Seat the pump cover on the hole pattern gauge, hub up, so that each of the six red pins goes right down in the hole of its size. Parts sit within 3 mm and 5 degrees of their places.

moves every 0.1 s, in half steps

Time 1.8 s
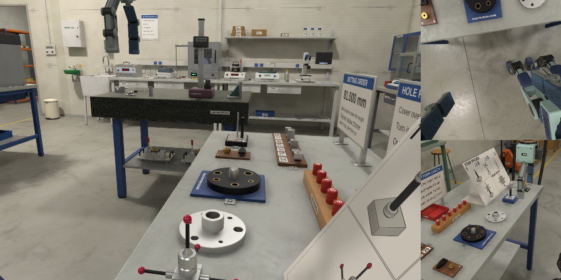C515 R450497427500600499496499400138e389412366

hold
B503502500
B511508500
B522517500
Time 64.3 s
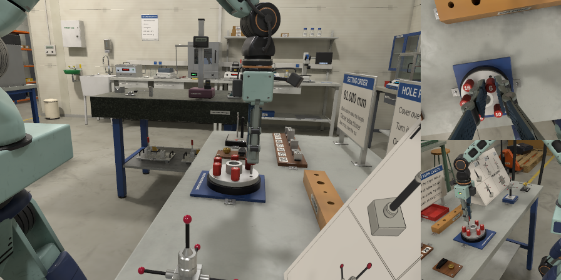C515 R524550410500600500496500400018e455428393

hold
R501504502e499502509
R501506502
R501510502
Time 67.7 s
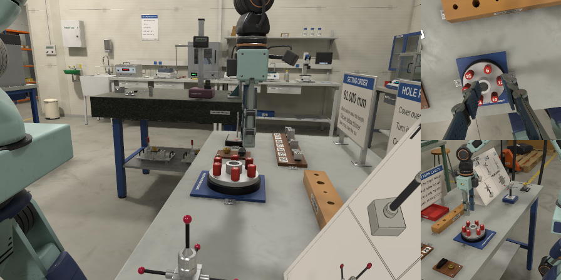C515 R520538409501600500496500400049e446422390

R478472493
R490488495
R497498499
hold
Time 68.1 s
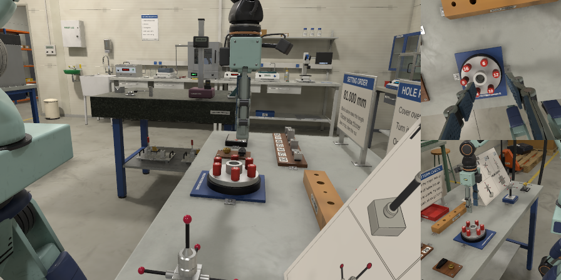C515 R517534408501600500496500400060e443420389

hold
hold
hold
hold
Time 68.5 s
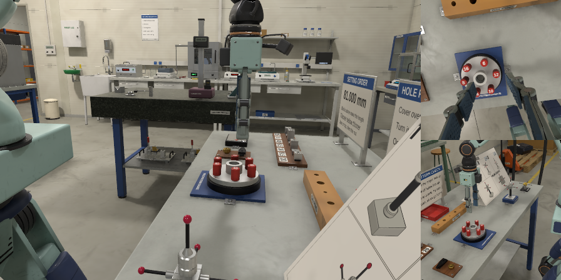C515 R517534408500600500496500400060e443420389

hold
hold
hold
hold
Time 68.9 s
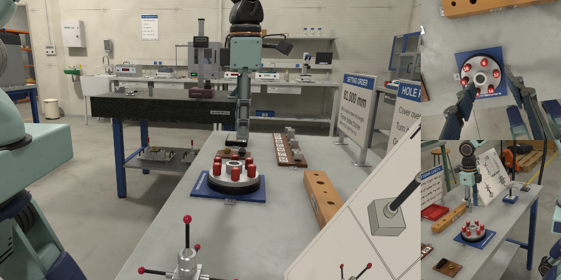C515 R517534408500600500496500400060e443420389

done
